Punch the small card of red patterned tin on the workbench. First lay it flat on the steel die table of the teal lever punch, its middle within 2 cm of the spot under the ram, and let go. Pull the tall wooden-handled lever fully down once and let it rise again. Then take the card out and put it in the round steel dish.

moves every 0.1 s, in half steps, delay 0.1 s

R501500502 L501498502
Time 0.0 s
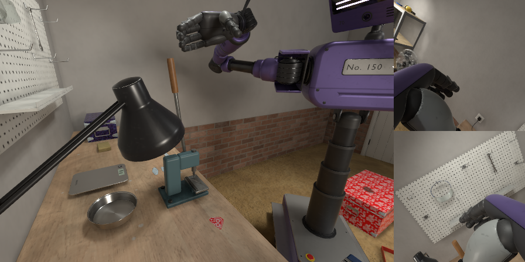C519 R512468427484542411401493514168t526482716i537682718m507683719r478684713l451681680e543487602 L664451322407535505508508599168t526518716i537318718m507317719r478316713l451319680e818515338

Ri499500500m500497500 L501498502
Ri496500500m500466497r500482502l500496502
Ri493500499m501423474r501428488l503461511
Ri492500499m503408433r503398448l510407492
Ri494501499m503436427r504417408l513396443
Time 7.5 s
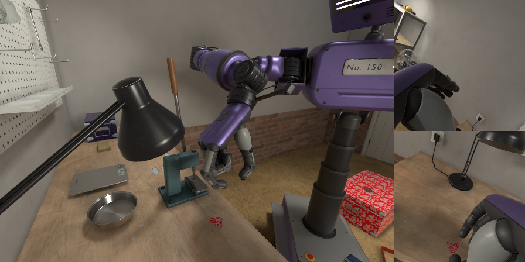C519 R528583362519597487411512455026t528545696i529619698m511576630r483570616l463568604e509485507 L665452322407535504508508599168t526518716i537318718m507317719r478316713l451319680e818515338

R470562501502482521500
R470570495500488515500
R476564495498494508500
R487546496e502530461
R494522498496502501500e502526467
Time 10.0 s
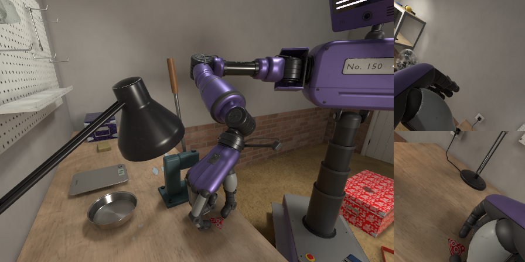C519 R516616358505599491420499441026t528545695i529619697m511576630r483570616l463568605e509496498 L665451322407535505508508599168t526518716i537318718m507317719r478316713l451319680e819515338

R501526504
R501528504
Rt502501502i500501502
hold
Rt502502503i499502503
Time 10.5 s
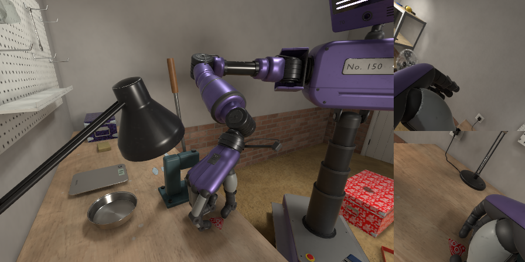C519 R516616358505599490419498441027t528544694i529618696m511576630r483570616l463568605e509496498 L665451322407535505508508599168t526518716i537318718m507317719r478316713l451319680e819516338

R501526504
R501520504i499502503
R501516504i499502503
R501516504t502502503
Rt502502502
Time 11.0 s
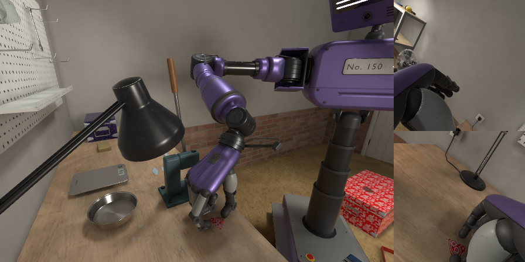C519 R516616358505599491419498441025t528545695i529618698m511576630r483570616l463568605e509496498 L665452322407535505508508599168t526518716i537318718m507317719r478316713l451319680e819516338

Ri499503502
Rt503501502
Rt502507501i500496501
Rt502507500i501495500
Rt501506500i501496500
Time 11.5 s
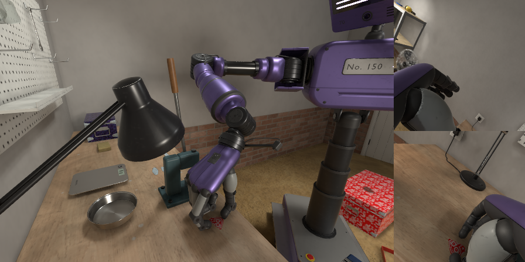C519 R516616358505599490420498441021t529550696i529617698m511576630r483570616l463568605e509496498 L665451322407535505508508599168t526518716i537318718m507317719r478316713l451319680e819515338

Rt500504500i501494500
hold
Ri500495500
Ri500496500
Ri500496500
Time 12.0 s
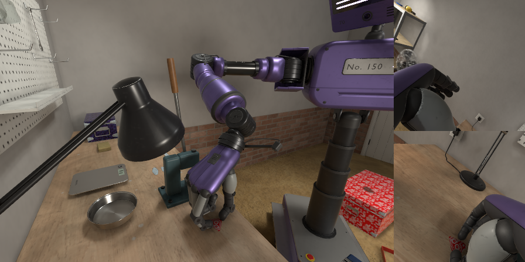C519 R516616358505599490419498441013t530554695i530612697m511576630r483570616l463568605e509496498 L665451322407535505508508599168t526518716i537318718m507317719r478316713l451319680e819515338

Rt500498500i500499500r500500499
Rt500500499i500497499m500500497r500501497l500500497
Rt500503499i500495499m500499494r500500495l501500495
Rr500500495l501501495
Rm500500494r500500495l501501496
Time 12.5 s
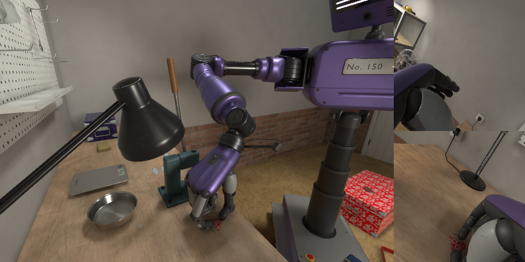C519 R516616358505599490420498441013t530553695i530611697m511575625r483570612l463568601e509496498 L665452322407535505508508599168t526518716i537318718m507317719r478316713l451319680e819515338

Ri501495499m500500494r500501495l501501496
Rm500500494r500501495l501501496
Rm500500495r499501495l501501496
Rt500504499m500500495r499501495l500501496
Rm500501495r499501495l500501496
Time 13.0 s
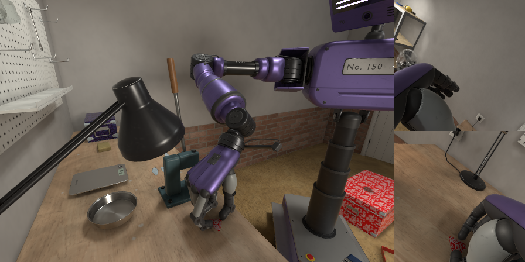C519 R516616358505599490419498441013t530554695i530611697m511575616r483571604l463571594e509496498 L665452322407535505508508599168t526518716i537318718m507317719r478316713l451319680e819515338

R502510507
R502506507m500502497r500502497l500501497
R502498507
R504492507m500502498r499502498l500501499
R503482505t500505499r499503499
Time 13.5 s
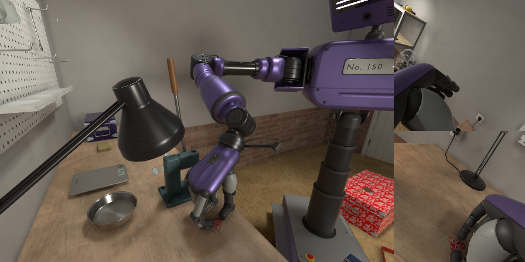C519 R516616358505599491419499441014t530553695i530611697m511578610r483573599l462572589e509496498 L665452322407535505508508599168t526518716i537318718m507317719r478316713l451319680e819515338

R501472502
R503458505502502501500
R508448509504508501500
R518448518508518502500
R529454528511528505500e513470431
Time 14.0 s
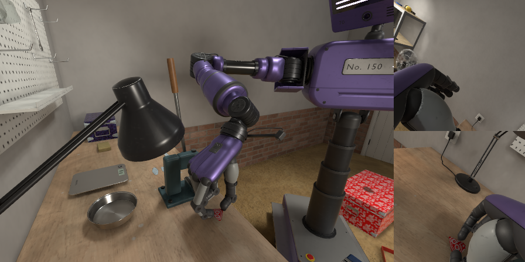C519 R517606360504600491417498445015t529554695i530611697m511579610r482575598l461573589e509494501 L664452322407535505508508599168t526518716i537318718m507317719r478316713l451319680e819515338

R536466532513534506500e518468414
R538476533514534502500
R538484533515534500500
R536484532515534500500
R538488533515536498500
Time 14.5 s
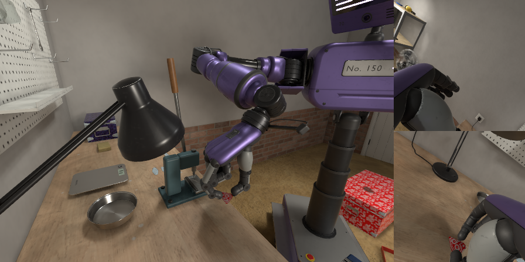C519 R526598368500600497403499475015t529554695i530611697m511579610r482575598l461573589e511488490 L664451322407535505508508599168t526518716i537318718m507317719r478316713l451319680e818516338

R539490531511536497500
R536496532509536497500
R531500535507534496500
R529500534506534495500
R527502534504536495500
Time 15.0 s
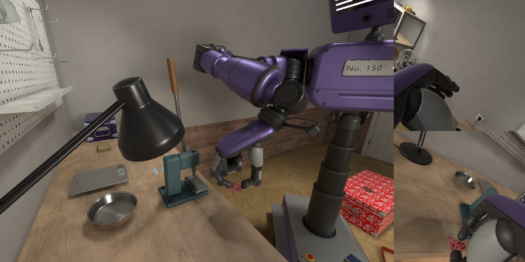C519 R535596377502600501400502510015t529554695i530611697m511579610r482575598l461573589e514486478 L665452322407535505508508599168t526518716i537318718m507317719r478316713l451319680e818516338

R521506534502536494500e517504453
R514508536501536496500
R510506536501536498500
R505508539498536499500
R495510538498536499500
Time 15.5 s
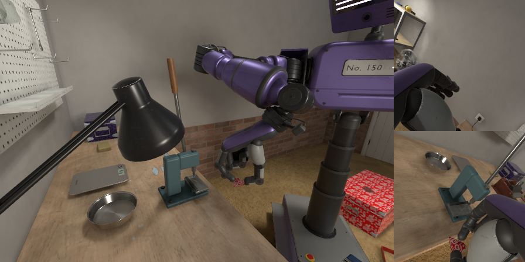C519 R540598386503600496410504544015t529554695i530611697m511579610r482575598l461573589e515487475 L665452322407535505508508599168t526518716i537318718m507317719r478316713l451319680e818516338

R485510541498536499500
R477508541499536502500
R468506543498536506500
R455506543500536506500
R445504544500534506500e501506498
